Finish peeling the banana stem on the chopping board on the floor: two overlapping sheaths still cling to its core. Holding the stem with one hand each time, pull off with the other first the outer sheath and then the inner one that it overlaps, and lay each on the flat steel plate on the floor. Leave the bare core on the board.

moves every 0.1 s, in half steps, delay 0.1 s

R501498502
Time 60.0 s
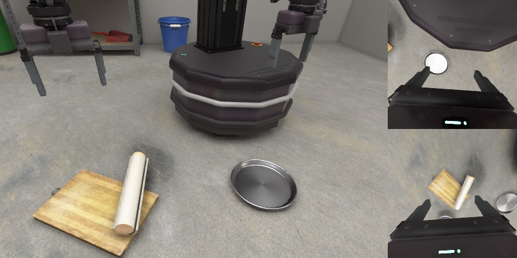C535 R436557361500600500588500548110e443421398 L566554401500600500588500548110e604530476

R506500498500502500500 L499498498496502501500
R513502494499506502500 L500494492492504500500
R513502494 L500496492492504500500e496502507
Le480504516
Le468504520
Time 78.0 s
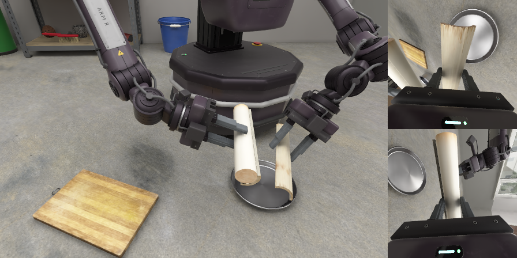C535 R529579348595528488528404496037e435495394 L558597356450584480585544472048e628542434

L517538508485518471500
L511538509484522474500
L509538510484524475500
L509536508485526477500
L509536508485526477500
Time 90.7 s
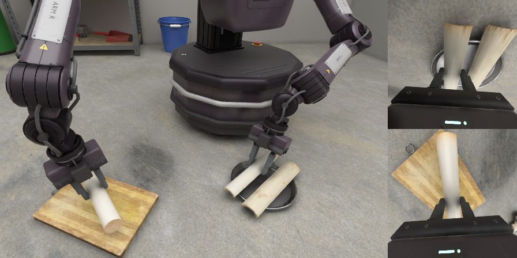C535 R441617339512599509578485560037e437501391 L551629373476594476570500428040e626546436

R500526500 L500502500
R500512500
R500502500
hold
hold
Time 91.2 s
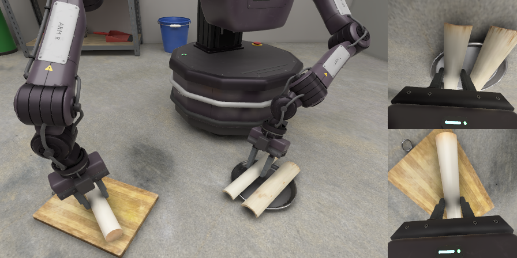C535 R440625338511599508579486560037e439508390 L551631373476594476570499428040e625546436

R500494500
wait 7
R501498502500500500510 L500498500500500500512
hold
hold
hold
R500494500 L500496500
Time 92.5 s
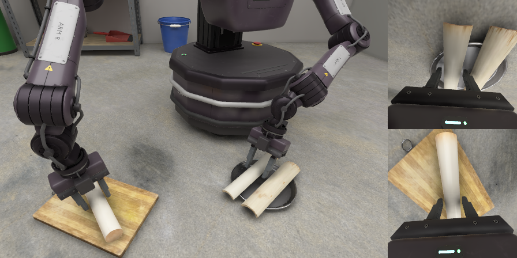C535 R440625338511599508579486560047e439508390 L551631373476594476570500428052e625546436

R500486500 L500488500
R498472499 L500474500
R495450497 L501454502
R493432496 L500438500
R492424494 L500430500
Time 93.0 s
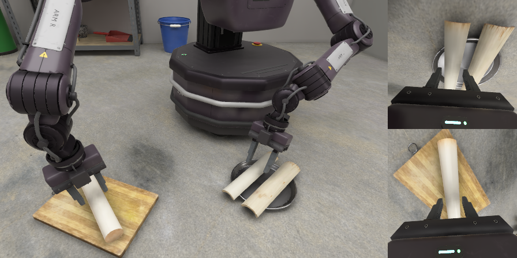C535 R440617338511599508579486560047e438503391 L551624373476594476570499428052e627545436

R492430494 L500432500
R495446497 L500444500
R498466499 L500460500
R498482501 L500476500
L500490500
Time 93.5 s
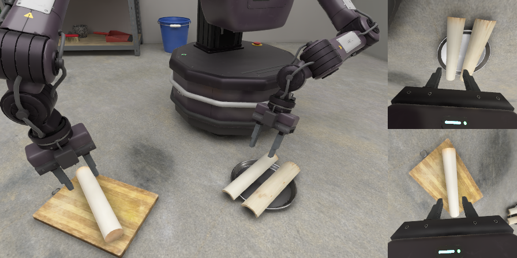C535 R438603336511599508579486560047e436492393 L551609373476594476570499428052e629542434

hold
L498498501
hold
hold
hold
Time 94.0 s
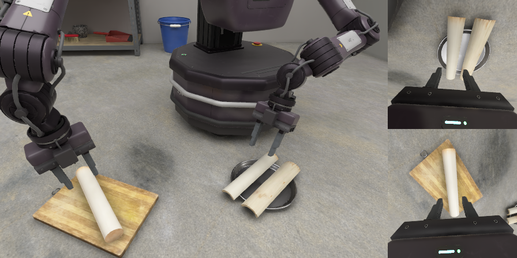C535 R438603337511599508579486560047e436492393 L551609373476594476570499428052e629541433

hold
hold
hold
hold
hold
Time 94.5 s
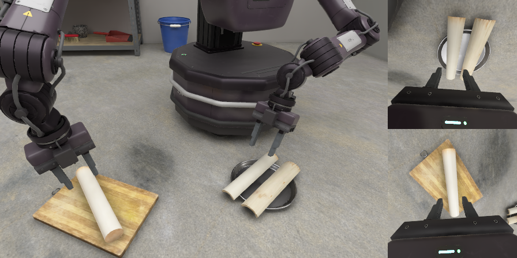C535 R438603337511599509579486560047e436492393 L551609373476594476570500428052e628541433

hold
hold
hold
hold
hold
hold
R500498500
done
